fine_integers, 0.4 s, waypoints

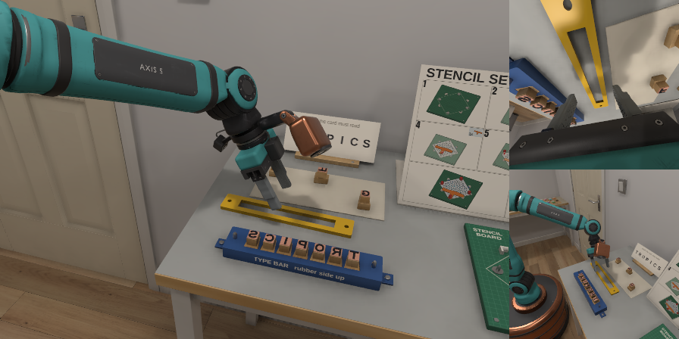R 620 197 57, 39 -28 -88, 58 81 0, 67. Camera 369 -419 542, 26 80 -54, 96 -29 2
61965,19651,5697,8163,25353,-2040,6667

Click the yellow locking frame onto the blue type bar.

62984,18979,1722,8155,25361,-2039,6667
